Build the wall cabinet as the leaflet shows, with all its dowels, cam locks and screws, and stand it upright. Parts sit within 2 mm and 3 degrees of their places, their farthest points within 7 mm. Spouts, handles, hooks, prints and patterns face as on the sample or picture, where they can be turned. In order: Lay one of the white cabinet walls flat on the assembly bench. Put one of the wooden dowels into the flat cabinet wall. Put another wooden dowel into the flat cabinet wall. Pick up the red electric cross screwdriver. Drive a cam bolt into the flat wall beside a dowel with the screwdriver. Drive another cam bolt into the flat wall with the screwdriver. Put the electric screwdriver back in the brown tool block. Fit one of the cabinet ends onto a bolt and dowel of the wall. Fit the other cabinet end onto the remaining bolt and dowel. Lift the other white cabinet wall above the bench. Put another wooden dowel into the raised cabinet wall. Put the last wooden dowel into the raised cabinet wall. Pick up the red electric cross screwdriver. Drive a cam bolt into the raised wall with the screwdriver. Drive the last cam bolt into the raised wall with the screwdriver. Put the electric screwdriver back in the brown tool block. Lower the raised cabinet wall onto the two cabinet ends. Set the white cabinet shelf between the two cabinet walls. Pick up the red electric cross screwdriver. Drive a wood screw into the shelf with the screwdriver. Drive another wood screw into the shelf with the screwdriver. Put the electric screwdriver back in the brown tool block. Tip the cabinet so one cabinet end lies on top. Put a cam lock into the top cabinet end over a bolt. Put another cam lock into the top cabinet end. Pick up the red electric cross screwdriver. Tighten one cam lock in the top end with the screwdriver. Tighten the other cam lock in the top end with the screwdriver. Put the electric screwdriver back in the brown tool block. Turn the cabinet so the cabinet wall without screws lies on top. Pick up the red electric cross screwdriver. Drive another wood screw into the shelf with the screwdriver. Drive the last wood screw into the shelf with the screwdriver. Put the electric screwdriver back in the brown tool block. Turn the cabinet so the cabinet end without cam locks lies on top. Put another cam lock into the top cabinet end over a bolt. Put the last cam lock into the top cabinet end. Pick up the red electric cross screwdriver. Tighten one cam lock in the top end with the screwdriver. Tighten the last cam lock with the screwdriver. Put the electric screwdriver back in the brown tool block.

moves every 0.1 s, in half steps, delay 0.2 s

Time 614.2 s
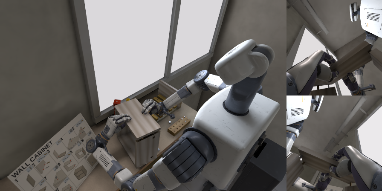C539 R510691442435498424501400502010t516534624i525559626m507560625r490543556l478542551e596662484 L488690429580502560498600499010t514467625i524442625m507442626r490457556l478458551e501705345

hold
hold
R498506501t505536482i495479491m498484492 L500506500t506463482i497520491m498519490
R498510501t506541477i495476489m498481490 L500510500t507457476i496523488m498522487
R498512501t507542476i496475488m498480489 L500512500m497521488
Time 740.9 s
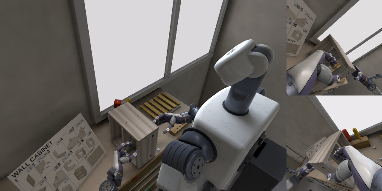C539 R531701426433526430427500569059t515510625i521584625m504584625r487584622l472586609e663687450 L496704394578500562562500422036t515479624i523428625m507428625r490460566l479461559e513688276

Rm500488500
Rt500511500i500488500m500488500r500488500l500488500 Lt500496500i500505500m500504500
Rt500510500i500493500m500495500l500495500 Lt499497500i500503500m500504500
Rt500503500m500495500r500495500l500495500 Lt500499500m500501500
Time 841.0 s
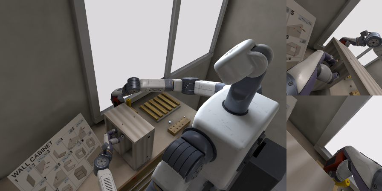C539 R469706477497600504415496553036t515519624i521569626m505570626r487562622l472563609e574664473 L479710422572518568569500427013t515470624i523442625m506442625r490460566l479461560e496695297

R558460507500472500500 Lt502474490r500500497
R577484508500464500500 Lr500500497l501499497
R587500508498460501500e598500543 Li497513495r500500497
R587504508497458500500e599496537 Lm500511495r500500497l500500498
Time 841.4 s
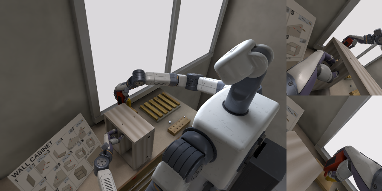C539 R476697477497600503409496541036t515519624i521569626m504570626r487562622l472563609e580661478 L479710421572517568569500427010t515468624i524442625m506442624r490460562l479461556e496695297

R587504508499456498500e597492531 Lr500499497l500500498
R587504508499456498500e594490526
R587504508497458500500 Lr500499498l500499498
R589502509497458500500
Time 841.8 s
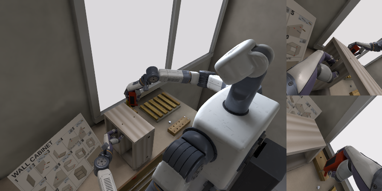C539 R494698479496600502401496514036t514519624i521569626m504570626r487562622l472563609e599660485 L479710421571517568569500427010t515468624i523442625m507442625r490460559l479460553e496695297

R589502509498458501500
R587502508498456501500 Lr499499499l500499499
R587504508497456500500
R587504508499458498500
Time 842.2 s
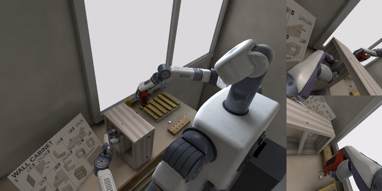C539 R511699481496600500401496485036t514519624i521569626m504570626r487562622l472563609e616658489 L479710421571517568569500427010t515468624i523442625m507442625r490459557l479459552e496695297

R589504509499458498500 Lr500499499
R589502509499458498500
R589502509497458500500
R587502508497458500500
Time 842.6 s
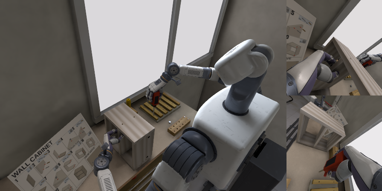C539 R528699482496600498410496457036t514519624i521569626m504570626r487562622l472563609e630656488 L479710421571517568569500427010t515468624i523442625m507442625r490458556l478458551e496695297

R587504508499456498500
R587504508499456498500
R589504509499458498500
R589502509499458498500
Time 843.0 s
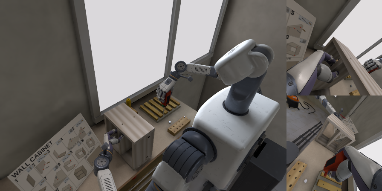C539 R545700484497600496426495433036t514519624i521569626m504570626r487562622l472563609e641654487 L479710421571517568569500427010t515468624i523442625m507442625r490458556l478458551e496695297

R589504509499458498500e536476493
R587504508500456500500
R587502508500458500500
R587502508499458498500
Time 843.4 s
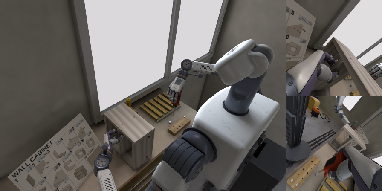C539 R563701486498600495448495415036t514519624i521569626m504570626r487562622l472563609e648651485 L479710421571517568569500427010t515468624i523442625m507442625r490458556l478458551e496695297

R586502509499458498500
R583504509499458498500
R570510506499466498500
R551516505499476498500
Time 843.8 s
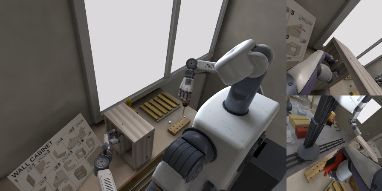C539 R580702487499600494474494404036t514519624i521569626m504570626r487562622l472563609e655647483 L479710421571517568569500427010t515468624i523442625m507442625r490458556l478458551e496695297

R528512503499486498500
hold
hold
hold
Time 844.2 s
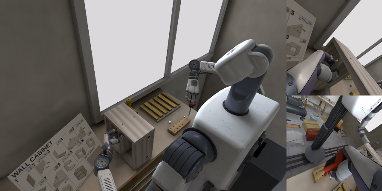C539 R589704488500600493489493401036t514519624i521569626m504570626r487562622l472563609e658646482 L479710421571517568569500427010t515468624i523442625m507442625r490458556l478458551e496695297

hold
hold
R500498500501500502500 L502500499
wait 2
R502508499
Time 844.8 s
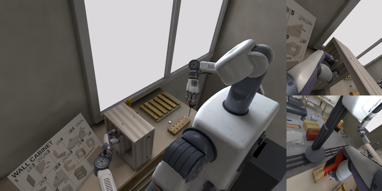C539 R589704488500600493489493401036t514519624i521569626m504570626r487562622l472563609e658646482 L479710421571517568569500427010t515467624i523442625m507442625r490458556l478458551e496695297

R503518500
R503522500
R500516500
R500512500
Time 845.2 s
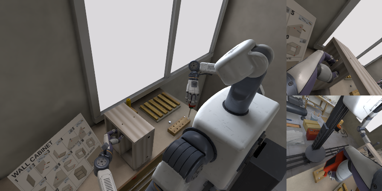C539 R589707488500600493489493401036t514519624i521569626m504570626r487562622l472563609e658646481 L479710421571517568569500427010t515467624i523442625m507442625r490458556l478458551e496695297

R500508500
R500506500
hold
R500500500
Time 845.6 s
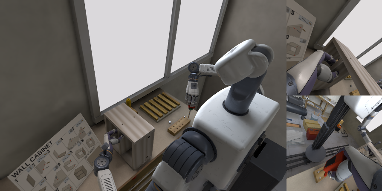C539 R589709488500600493489493401036t514519624i521569626m504570626r487562622l472563609e658647481 L479710421571517568569500427010t515467624i523442625m507442625r490458556l478458551e496695297

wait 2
R502500499
hold
R502500499
R500500500
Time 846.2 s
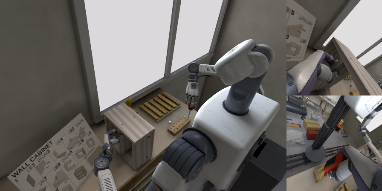C539 R589710488500600493489493401036t514519624i521569626m504570626r487562622l472563609e658648481 L479710421571517568569500427010t515467624i523442625m507442625r490458556l478458551e496695297

R500502500
R500504500
hold
R500502500
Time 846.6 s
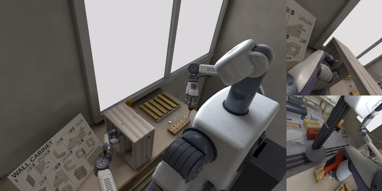C539 R589711488500600493489493401036t514519624i521569626m504570626r487562622l472563609e658648481 L479710421571517568569500427010t515467624i523442625m507442625r490458556l478458551e496695297

R498504501
hold
hold
R501504502
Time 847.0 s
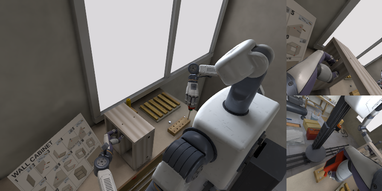C539 R589711488500600493489493401036t514519624i521569626m504570626r487562622l472563609e657648481 L479710421571517568569500427010t515467624i523442625m507442625r490458556l478458551e496695297

hold
R500502500
hold
hold
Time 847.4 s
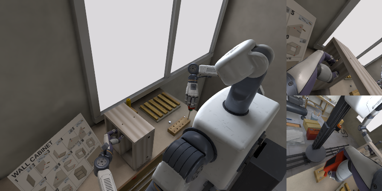C539 R589711488500600493489493401036t514519624i521569626m504570626r487562622l472563609e657648481 L479710421571517568569500427010t515467624i523442625m507442625r490458556l478458551e496695297

R500500500
R500498500
R500496500
R500494500
R500490500
R500486500
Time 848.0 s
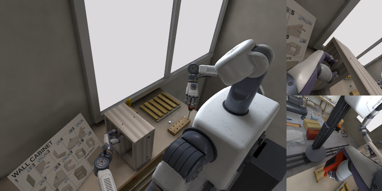C539 R589711488500600493489493401036t514519624i521569626m504570626r487562622l472563609e657648481 L479710421571517568569500427010t515468624i523442625m507442625r490458556l478458551e496695297

R500482500r500499499
R500476500
R500472500
R500468500
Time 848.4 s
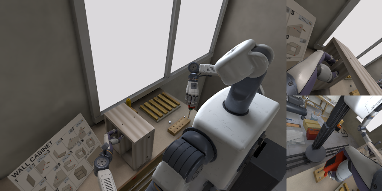C539 R589709488500600493489494401036t514519624i521569626m504570626r487562622l472563609e658647481 L479710421571517568569500427010t515467624i523442625m507442625r490458556l478458551e496695297

R500466500
R500468500
R502478499
hold
